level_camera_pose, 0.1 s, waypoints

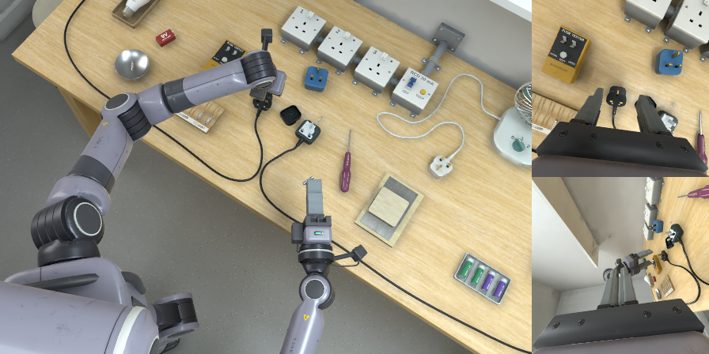R 134 1040 363, 0 -1 100, -1 100 1, 5. L 43 1163 659, 11 93 34, 95 1 -31, 59. Camera 1248, 3 94 34, 100 -4 0
R533760341500499600499600501005 L511791415511593534595501469059

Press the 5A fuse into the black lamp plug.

R533760341500500600499600500000 L510797415511593534595500469047
